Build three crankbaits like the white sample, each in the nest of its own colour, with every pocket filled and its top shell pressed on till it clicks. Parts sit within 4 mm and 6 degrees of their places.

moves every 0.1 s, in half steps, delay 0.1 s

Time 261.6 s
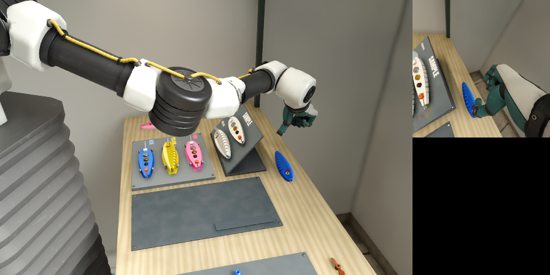C532 R559630459482597517568500574030t516516607i516578607m506543574r490540566l478539560e489567384

R515548497503564502500
R501554506504564501500
R482558513504562501500
R469562519504560501500
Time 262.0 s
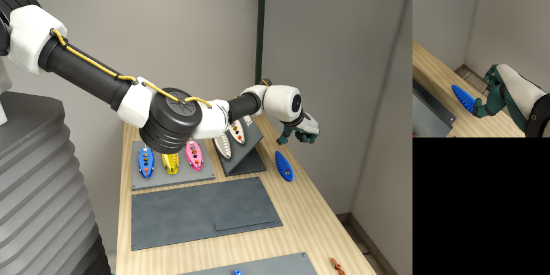C532 R563641459489596526592500539030t516516607i516578607m506543574r490540566l478539560e483578386

R471564518504548501500
R480558512503530500500
R489538507503514500500
hold
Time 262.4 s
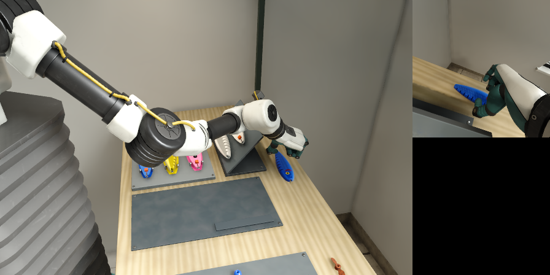C532 R558654462497595531599500511030t516515607i516578607m506543574r490540566l478539560e474592393

hold
hold
hold
hold
R498494499
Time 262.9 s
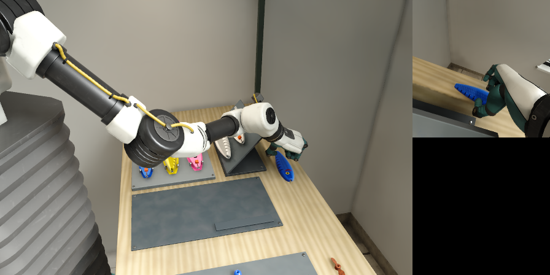C532 R558654463497595531599500510030t516515607i516578607m506543574r490540566l478539560e473592394

hold
R497494498
hold
hold
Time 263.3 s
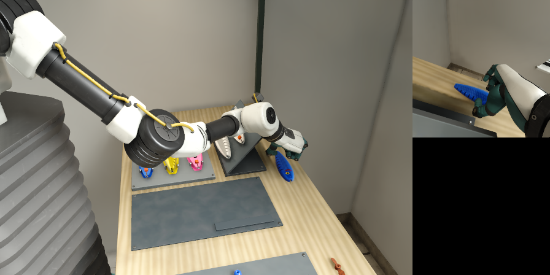C532 R558654462497595531599500510030t516515607i516578607m506543574r490540566l478539560e474592393

hold
R498518499
R498538499
R497548500497502500500
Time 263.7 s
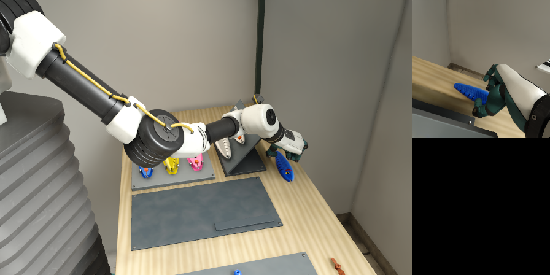C532 R558658462497595531599500510030t516515607i516578607m506543574r490540566l478539560e472593395

R497540500
R497532500
R498524499
R498510499
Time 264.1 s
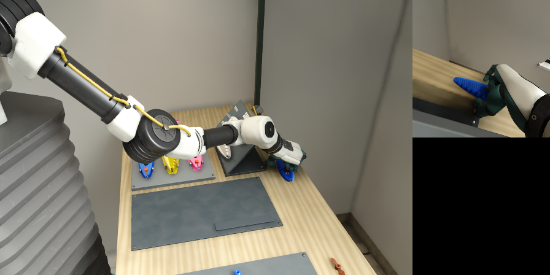C532 R558665462497595530600500510030t516515607i516578607m506543574r490540566l478539560e470596402

hold
R496500499
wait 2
Rt500505499i500495500
hold
Ri500495500
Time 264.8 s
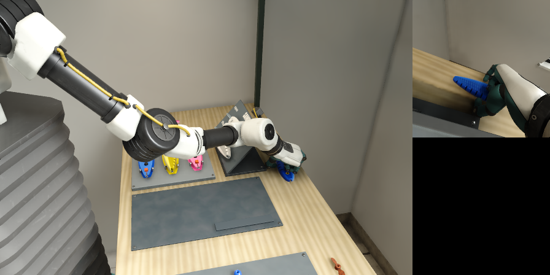C532 R558665462497595530600500510029t516516607i516577607m506543574r490540566l478539560e470596402

Rt500501500i501495500
Rt500498500i500498500
Rt500501500m500500499
Rt500504500i500497499m500500497r500500497l501500498
